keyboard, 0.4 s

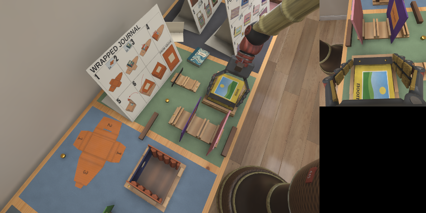R 255 692 386, -29 83 -49, -87 -1 50, 117. Base. Camera 747, -2 89 45, 100 3 0

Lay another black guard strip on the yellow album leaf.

> f5 k1 x8
